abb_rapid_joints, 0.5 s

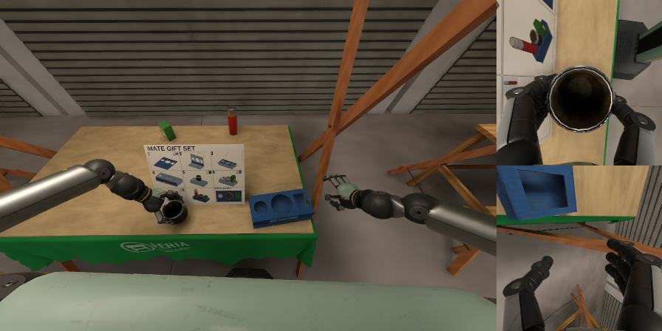R joints 15 82 -49 127 -22 -36 92, 483 -338 144, 62 9 -78, 77 13 63, 84, tips 0 -52 145, 23 50 146, 0 50 147, -23 50 147. L joints 36 74 -60 106 -60 1 116, 403 330 78, 2 -38 -93, -100 -4 -1, 78, tips 0 50 145, 23 -36 147, 0 -46 147, -23 -43 147. Torso joints 804. Base. Head 2 52. Camera 128 2 759, 61 2 -79, 3 -100 0
T_ROB_R: MoveAbsJ [15.0,82.2,-48.9,126.5,-21.8,-36.3,92.0], vmax, fine, tool0;
T_ROB_R: g_MoveTo 84.0;
T_ROB_R: Set_thumb [0.0,-51.6,145.2];
T_ROB_R: Set_index [23.0,50.0,146.4];
T_ROB_R: Set_middle [0.0,50.1,146.8];
T_ROB_R: Set_ring [-23.0,50.0,146.6];
T_ROB_L: MoveAbsJ [35.8,73.7,-60.4,106.3,-60.3,0.6,115.8], vmax, fine, tool0;
T_ROB_L: g_MoveTo 78.1;
T_ROB_L: Set_thumb [0.0,50.1,144.8];
T_ROB_L: Set_index [23.0,-35.6,146.6];
T_ROB_L: Set_middle [0.0,-45.8,146.6];
T_ROB_L: Set_ring [-23.0,-43.0,146.6];
Set_torso [803.8];
Set_base [0.0,0.0,0.0];
Set_head [1.9,52.0];

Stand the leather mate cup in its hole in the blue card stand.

T_ROB_R: MoveAbsJ [15.0,82.3,-48.9,126.5,-21.6,-36.3,92.0], vmax, fine, tool0;
T_ROB_R: g_MoveTo 84.7;
T_ROB_R: Set_thumb [0.0,-52.0,145.1];
T_ROB_R: Set_index [23.0,50.4,146.4];
T_ROB_R: Set_middle [0.0,50.5,146.8];
T_ROB_R: Set_ring [-23.0,50.3,146.5];
T_ROB_L: MoveAbsJ [38.0,75.8,-58.2,110.9,-63.8,1.7,119.9], vmax, fine, tool0;
T_ROB_L: g_MoveTo 63.1;
T_ROB_L: Set_thumb [0.0,24.6,141.9];
T_ROB_L: Set_index [23.0,-22.2,143.8];
T_ROB_L: Set_middle [0.0,-31.8,145.6];
T_ROB_L: Set_ring [-23.0,-29.4,145.7];
